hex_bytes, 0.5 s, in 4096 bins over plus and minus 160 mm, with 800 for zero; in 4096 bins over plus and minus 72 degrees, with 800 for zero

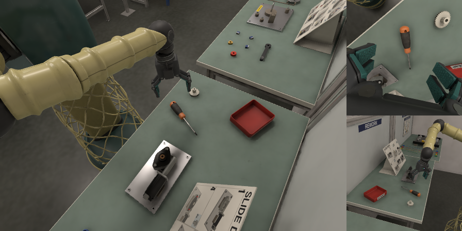R -45 588 520, 10 98 -15, 99 -8 11, 112. Camera 746, -6 83 56, 100 8 0

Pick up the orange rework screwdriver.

93382D96783B8A464D000
